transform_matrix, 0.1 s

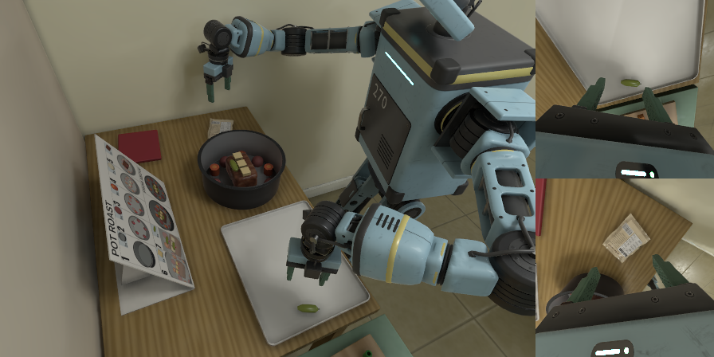R 559 -307 178, 0 0 -100, -60 -80 0, 92. L 383 396 110, 1 3 -100, -96 28 0, 66. Base. Camera 579 716 808, -16 -67 -72, -99 14 8
right matrix: 0.802 -0.598 0.003 0.559 -0.598 -0.802 -0.002 -0.307 0.003 0.000 -1.000 0.178; gripper: 0.092
left matrix: -0.277 -0.961 0.006 0.383 -0.960 0.277 0.034 0.396 -0.034 0.004 -0.999 0.110; gripper: 0.066
base: 0.000 0.000 0.000

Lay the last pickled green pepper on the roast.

right matrix: 0.802 -0.598 0.002 0.559 -0.598 -0.802 -0.002 -0.308 0.003 0.001 -1.000 0.178
left matrix: -0.184 -0.983 0.005 0.372 -0.982 0.184 0.042 0.426 -0.043 0.003 -0.999 0.084
